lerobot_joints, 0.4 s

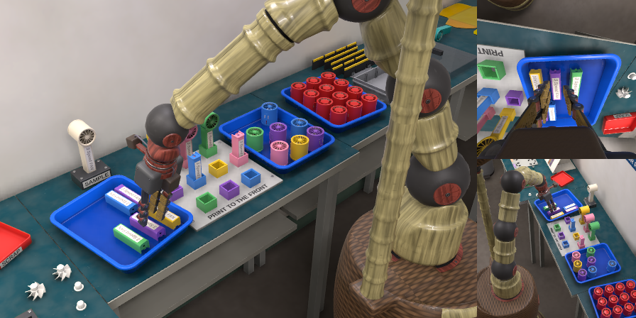R joints -65 20 4 108 -21 36 -122, 342 528 863, 29 12 -95, -39 92 0, 30. Torso joints 49. Base. Camera -565 781 1660, 72 -38 -58, -47 -88 -1
{"j1.pos": -64.9, "j2.pos": 20.0, "j3.pos": 4.4, "j4.pos": 107.9, "j5.pos": -21.1, "j6.pos": 35.6, "j7.pos": -122.3, "grip.pos": 22, "t1.pos": 49.3, "forward.pos": 0.0, "left.pos": 0.0, "turn_left.pos": 0.0}

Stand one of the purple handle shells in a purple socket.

{"j1.pos": -64.7, "j2.pos": 20.9, "j3.pos": 5.1, "j4.pos": 107.9, "j5.pos": -21.6, "j6.pos": 33.8, "j7.pos": -122.5, "grip.pos": 22, "t1.pos": 49.3, "forward.pos": 0.1, "left.pos": -0.1, "turn_left.pos": 0.0}
